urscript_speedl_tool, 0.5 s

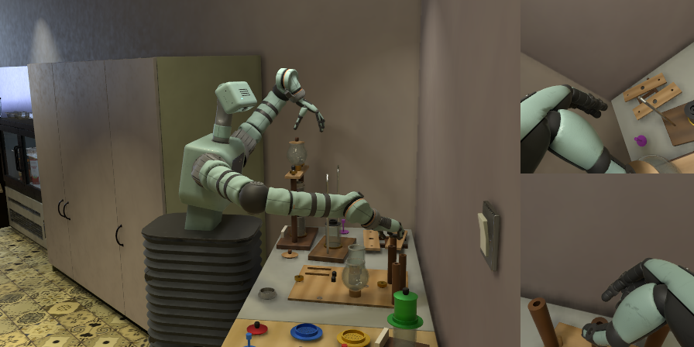R 391 537 1626, 22 74 64, 95 0 -32, 20, tips 13 17 104, 13 62 105, 5 36 62. L 176 245 2068, -11 99 0, -99 -11 -5, 81, tips 13 10 103, 18 -89 104, 3 -90 105. Base. Camera 697, -1 20 98, 100 3 0

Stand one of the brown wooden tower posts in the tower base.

speedl(in_tool([-0.037, 0.006, 0.043, 0.00, -0.02, 0.00]), a=5) # right
rq_move(192) # right
set_thumb([0.000, 0.000, 0.000]) # right
set_index([0.000, 0.000, 0.000]) # right
set_middle([0.000, 0.000, 0.000]) # right
speedl(in_tool([0.000, 0.000, 0.000, 0.00, 0.00, 0.00]), a=5) # left
rq_move(0) # left
set_thumb([0.000, 0.000, 0.000]) # left
set_index([0.000, 0.000, 0.000]) # left
set_middle([0.000, 0.000, 0.000]) # left
set_base([0.000, 0.000, 0.000])
